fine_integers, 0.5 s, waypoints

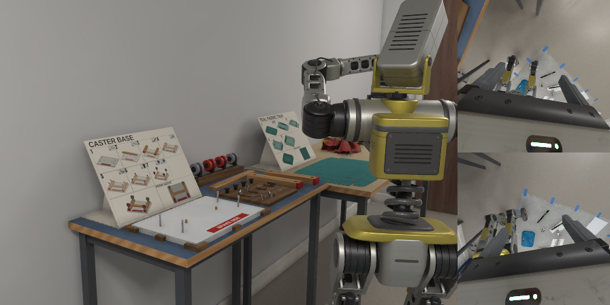R 288 -409 320, 0 0 -100, 0 -100 0, 110. L 398 -58 318, 0 0 -100, 0 -100 0, 110. Base. Camera -1269 358 506, 98 10 -19, 10 -100 0
28850,-40870,31974,-31411,-5,-59,11000,39756,-5758,31798,31411,1,48,11000,0,0,0

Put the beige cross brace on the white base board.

29066,-40887,31877,-31412,-5,-3,11000,39985,-5770,31689,31409,10,-2,11000,10982,0,3
